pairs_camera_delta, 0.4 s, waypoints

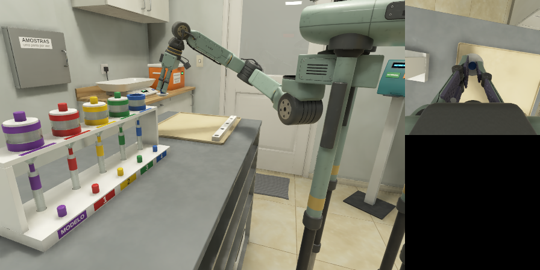R -174 -212 1045, -35 87 35, 18 -31 93, 15. Base. Camera 343, 2 -95 -32

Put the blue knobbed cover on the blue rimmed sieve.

position x=-18 y=-23 z=-150 rotation rx=+0.1 ry=-11.8 rz=-4.0 grip=-7 | base forward=+0 left=+0 turn_left=+0.0
